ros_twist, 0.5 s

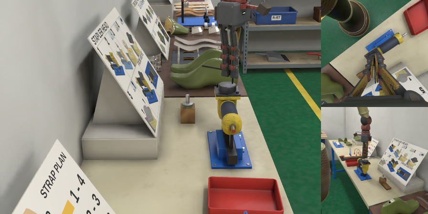R 486 96 1007, 1 0 -100, 52 86 1, 3. Base. Camera 583 1171 1355, 8 -92 -39, -100 -7 -3

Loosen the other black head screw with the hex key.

twist: {linear: {x: -0.017, y: 0.016, z: -0.006}, angular: {x: 0.03, y: 0.02, z: -1.98}}
gripper: {position: 0.000}
cmd_vel: {linear: {x: 0.000, y: 0.000}, angular: {z: 0.000}}
